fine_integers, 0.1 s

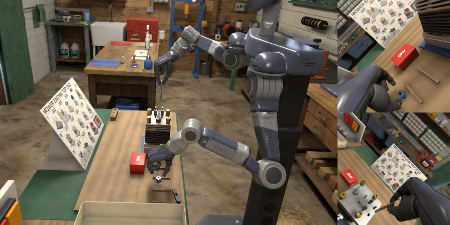R 436 -80 318, 5 1 -100, 97 25 5, 0, tips 15 38 124, 16 55 125, 7 46 63, -10 42 56, -22 42 51. L 437 247 63, 0 -1 -100, -96 26 0, 19, tips 14 -24 124, 15 -72 125, 6 -44 74, -10 -40 66, -21 -39 60. Base. Camera 456 1158 722, -4 -91 -41, -100 2 6
43590,-7992,31848,18995,24562,642,0,1501,3770,12423,1613,5525,12539,681,4561,6282,-1040,4214,5606,-2192,4167,5075,43731,24736,6340,19029,-24946,55,1887,1448,-2384,12403,1500,-7178,12537,611,-4364,7377,-992,-4011,6562,-2137,-3944,5964,0,0,0

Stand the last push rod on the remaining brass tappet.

42892,-7252,30789,19029,24615,581,53,1629,4829,12090,1823,4547,12225,679,4512,6297,-1061,4237,5583,-2153,4166,5068,43733,24709,6343,19030,-24950,61,1893,1464,-2386,12402,1482,-7148,12584,630,-4365,7370,-1010,-4001,6570,-2119,-3936,5983,-1,1,1
